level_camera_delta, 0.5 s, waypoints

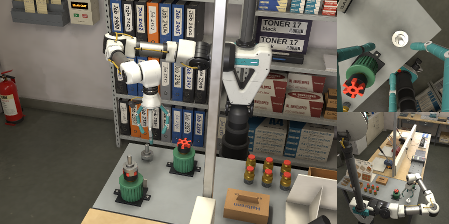R -67 942 1322, 1 100 0, 5 0 100, 83, tips 0 -48 199, 41 24 199, -42 24 199. Base. Camera 1077, 0 53 85, 100 0 0

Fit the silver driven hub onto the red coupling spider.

R475581511500518501501t500500500i500500500m500500500 B500501500
